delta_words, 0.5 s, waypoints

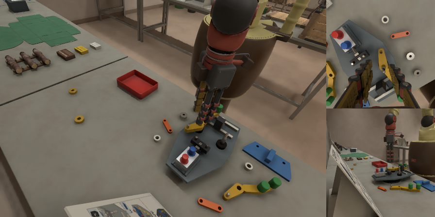R 145 364 366, 1 100 -1, -24 1 97, 38. Base. Camera 504, 6 70 71, 100 -8 0

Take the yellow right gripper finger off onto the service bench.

R left 3 down 6 away 6 tipaway 0 B500500500
